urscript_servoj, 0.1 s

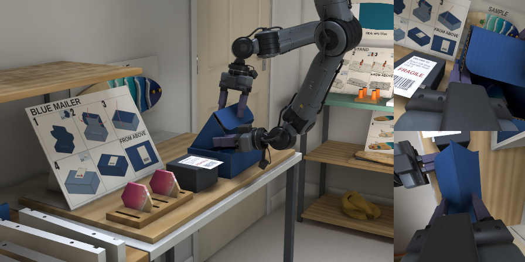R joints -21 3 -39 103 23 -71 -62, 263 -9 202, 14 17 -97, 96 -27 10, 58. L joints -22 1 -31 54 29 46 17, 282 95 131, 97 -19 -16, -18 -98 5, 6. Torso joints 756. Base. Camera -61 1681 589, 24 -94 -25, -97 -25 -1
servoj([-0.3583, 0.0547, -0.6799, 1.7992, 0.4097, -1.2361, -1.0737]) # right
rq_move(99) # right
servoj([-0.3805, 0.0143, -0.5423, 0.9371, 0.4994, 0.7980, 0.2908]) # left
rq_move(238) # left
set_torso([0.756])
set_base([0.000, 0.000, 0.0000])

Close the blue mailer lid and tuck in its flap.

servoj([-0.3609, 0.0540, -0.6747, 1.7955, 0.4051, -1.2217, -1.0736]) # right
rq_move(131) # right
servoj([-0.3823, 0.0139, -0.5418, 0.9360, 0.4999, 0.7999, 0.2911]) # left
rq_move(255) # left
